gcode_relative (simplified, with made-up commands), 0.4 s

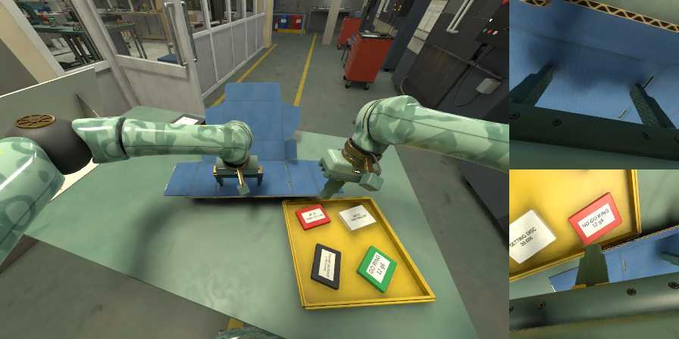R 440 -186 81, -5 23 -97, 0 97 23, 0. L 535 46 17, 26 0 -97, -1 100 0, 110. Base. Head 0 46. Camera 181 0 440, 69 0 -72, 0 -100 0

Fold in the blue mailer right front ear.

T1 G91 G1 X16.0 Y6.3 Z-27.0 A0.5 B-0.1 C0.0 S0.0
T2 G91 G1 X0.0 Y0.0 Z0.0 A0.0 B0.0 C0.0 S109.7
